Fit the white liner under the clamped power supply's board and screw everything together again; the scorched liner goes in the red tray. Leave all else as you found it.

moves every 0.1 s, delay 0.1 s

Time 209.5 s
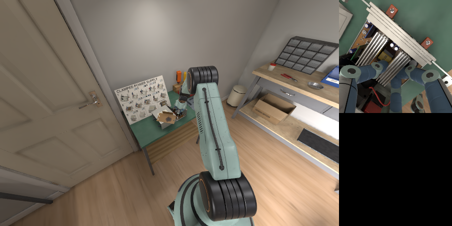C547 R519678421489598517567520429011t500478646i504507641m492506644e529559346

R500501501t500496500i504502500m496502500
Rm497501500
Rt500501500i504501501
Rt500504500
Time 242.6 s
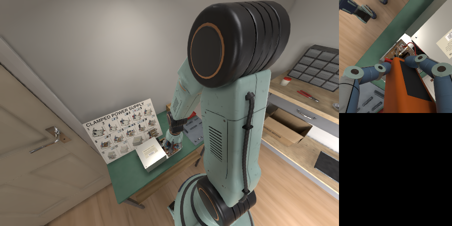C547 R503656330496600502426496567033t500484644i527510645m476518645e521515296

R500482500500504500500
R500479501500509500500
R499474503500513500500t500525484i462481475m533480478
R498472506500515500500
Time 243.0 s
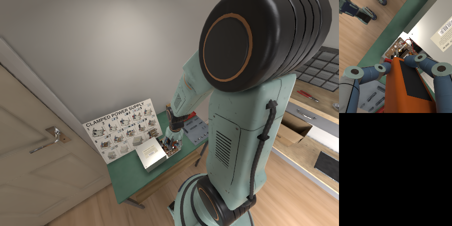C547 R503648331496600502432496573034t500484644i527509645m477519645e524512289

R492476516500512500500
R484484529499507500500
R477492541499503500500m533480479
R475499547500501500500
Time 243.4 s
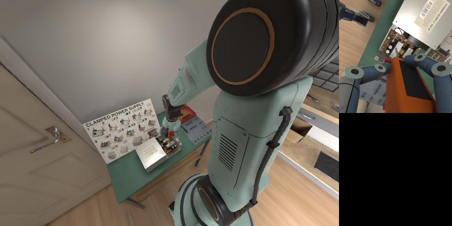C547 R498639340497600502444497583034t500485644i528508645m478520645e525511286

R475504548
R477509543
R485519528
R494526511
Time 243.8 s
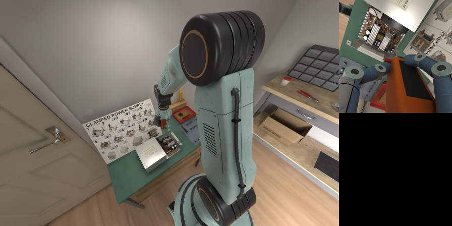C547 R488642359497600501444497583034t500485644i528507645m479521645e518518301

R499518502
Ri461481475m533480478
hold
hold
